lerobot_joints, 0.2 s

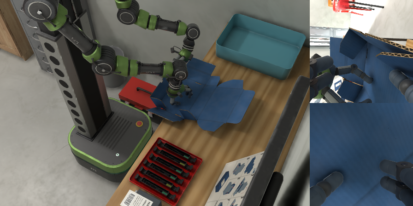R joints -33 21 58 -8 -94 -29, 508 73 31, 19 35 -92, 42 82 39, 45, tips 0 -31 145, 12 31 146, -12 31 146. L joints 22 -1 78 29 -92 -116, 409 166 81, -2 -95 -30, 1 30 -95, 69, tips 0 44 145, 12 -42 146, -12 -43 146. Torso joints 759. Base. Camera 1010 -932 1522, -33 49 -80, 86 50 -5
{"right_j1.pos": -33.2, "right_j2.pos": 21.0, "right_j3.pos": 58.3, "right_j4.pos": -8.3, "right_j5.pos": -93.8, "right_j6.pos": -28.8, "right_grip.pos": 36, "right_thumb_x.pos": 0.0, "right_thumb_y.pos": -31.4, "right_thumb_z.pos": 145.4, "right_index_x.pos": 11.5, "right_index_y.pos": 30.6, "right_index_z.pos": 146.4, "right_middle_x.pos": -11.5, "right_middle_y.pos": 30.6, "right_middle_z.pos": 146.4, "left_j1.pos": 22.2, "left_j2.pos": -0.5, "left_j3.pos": 78.1, "left_j4.pos": 29.5, "left_j5.pos": -91.6, "left_j6.pos": -116.4, "left_grip.pos": 55, "left_thumb_x.pos": 0.0, "left_thumb_y.pos": 43.7, "left_thumb_z.pos": 145.4, "left_index_x.pos": 11.5, "left_index_y.pos": -42.5, "left_index_z.pos": 146.2, "left_middle_x.pos": -11.5, "left_middle_y.pos": -42.7, "left_middle_z.pos": 146.5, "t1.pos": 759.5, "forward.pos": 0.0, "left.pos": 0.0, "turn_left.pos": 0.0}

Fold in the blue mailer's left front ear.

{"right_j1.pos": -33.0, "right_j2.pos": 20.7, "right_j3.pos": 57.0, "right_j4.pos": -7.9, "right_j5.pos": -91.6, "right_j6.pos": -29.0, "right_grip.pos": 47, "right_thumb_x.pos": 0.0, "right_thumb_y.pos": -46.3, "right_thumb_z.pos": 147.3, "right_index_x.pos": 11.5, "right_index_y.pos": 30.5, "right_index_z.pos": 146.4, "right_middle_x.pos": -11.5, "right_middle_y.pos": 30.5, "right_middle_z.pos": 146.4, "left_j1.pos": 25.4, "left_j2.pos": 0.8, "left_j3.pos": 81.7, "left_j4.pos": 26.2, "left_j5.pos": -93.7, "left_j6.pos": -112.5, "left_grip.pos": 55, "left_thumb_x.pos": 0.0, "left_thumb_y.pos": 43.1, "left_thumb_z.pos": 146.3, "left_index_x.pos": 11.5, "left_index_y.pos": -42.8, "left_index_z.pos": 146.2, "left_middle_x.pos": -11.5, "left_middle_y.pos": -42.6, "left_middle_z.pos": 146.3, "t1.pos": 758.7, "forward.pos": 0.0, "left.pos": 0.1, "turn_left.pos": 0.0}
